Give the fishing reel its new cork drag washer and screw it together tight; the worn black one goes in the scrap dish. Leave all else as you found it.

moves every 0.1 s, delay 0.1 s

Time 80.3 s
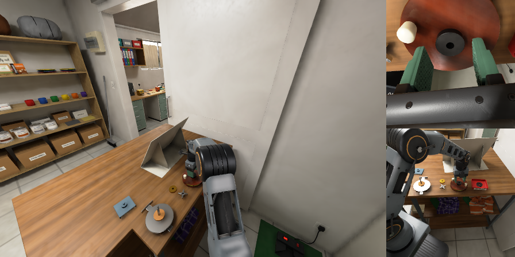C528 R501653394500600500548500588053e518563316

R501513498
R501509499
hold
hold
R501500498500500501472
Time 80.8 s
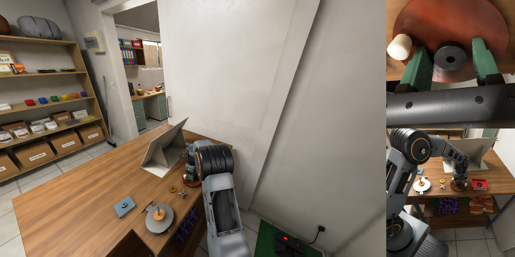C528 R501658394500600500548500588053e517565318

hold
hold
hold
hold
hold
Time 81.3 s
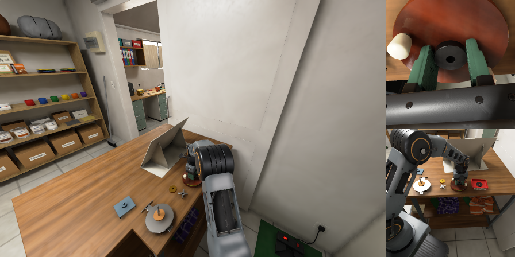C528 R501658394499600500548500588040e518565318

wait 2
R499493496500499500500
R496484492500498500500
R489475483500495500500
R482470473500492500500
R476470465500490500500
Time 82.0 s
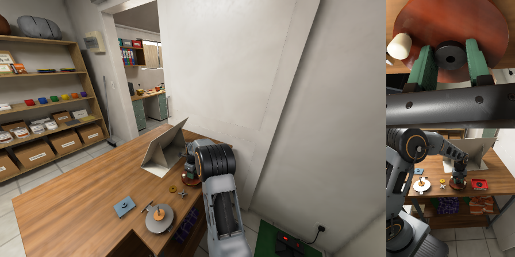C528 R499653391499600500545501589039e517561314

R474472461500490500500
R473475459500489500500
R473476459500489500500
R473478458500488500500
R473480457500488500500
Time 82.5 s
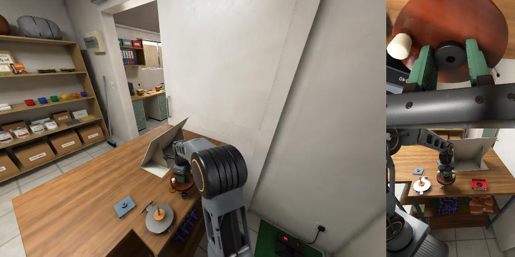C528 R485639371500600500528500596039e516552296

R472482456500488500500
R472483455499489500500
R473485455499489500500
R474488455500489501500
R477494458500489501500
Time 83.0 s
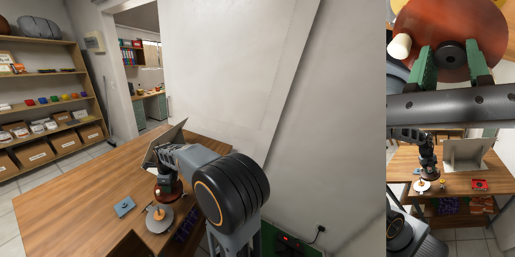C528 R471630349500600500507500600039e518547281

R482500465499491500500
R488507477499494500500
R494510487
hold
R500502498
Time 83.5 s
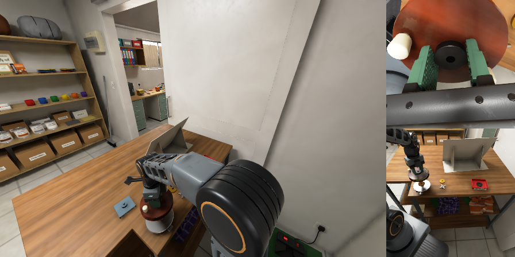C528 R462631334499600500494500600039e520546275

hold
hold
R501506499
R501513498
R500518498
R500519498
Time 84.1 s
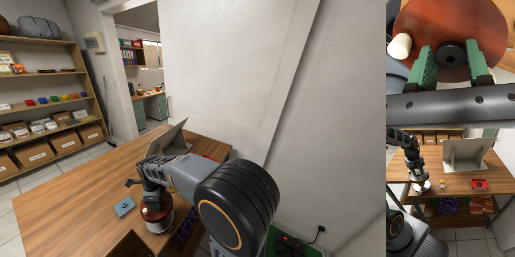C528 R462634334499600500494500600039e518546276

R501519499
R501519498
R501519498
R501517498
R500513498
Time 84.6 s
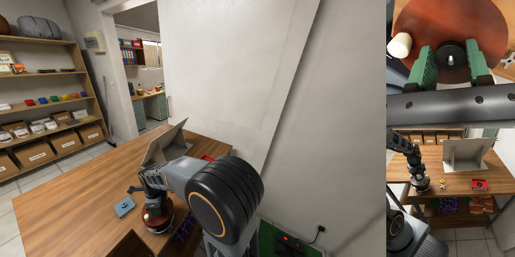C528 R462644334499600500494500600039e515547280

R500509498
hold
hold
R501500499
hold
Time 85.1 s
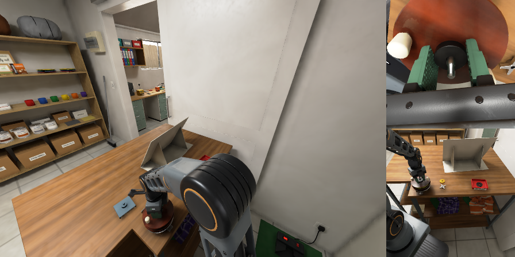C528 R462648334499600500494500600039e513548282

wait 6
R501500499500500500512
R501501499
hold
hold
hold
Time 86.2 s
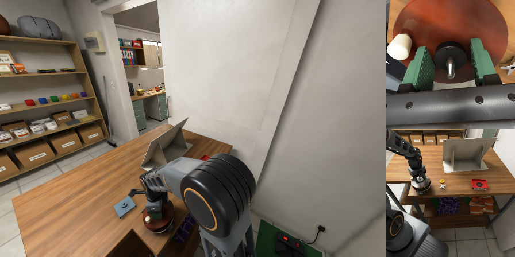C528 R462648334499600499494501600051e513548282

hold
R500494498
R500487498
R500482498
R501480500
R502482506500501500500
